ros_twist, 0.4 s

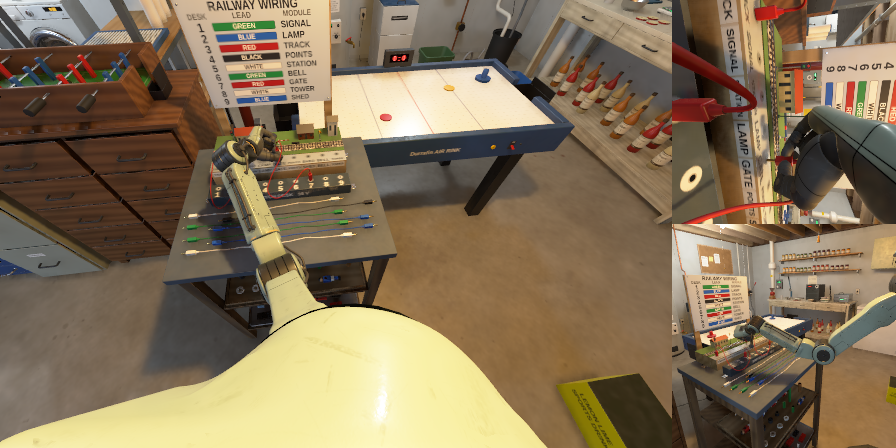R 770 357 90, 56 -52 -64, 75 64 14, 0, tips 20 42 129, 24 67 132, 8 54 75, -14 53 66. Base. Camera 101 15 668, 57 12 -81, 20 -98 0

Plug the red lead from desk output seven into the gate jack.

twist: {linear: {x: 0.001, y: 0.002, z: -0.014}, angular: {x: 0.00, y: 0.00, z: 0.00}}
gripper: {position: 0.000}
thumb: {thumb_x: 0.000, thumb_y: 0.000, thumb_z: 0.000}
index: {index_x: 0.001, index_y: -0.004, index_z: -0.002}
middle: {middle_x: 0.000, middle_y: 0.000, middle_z: 0.003}
ring: {ring_x: 0.000, ring_y: -0.003, ring_z: 0.003}
cmd_vel: {linear: {x: 0.000, y: 0.000}, angular: {z: 0.000}}
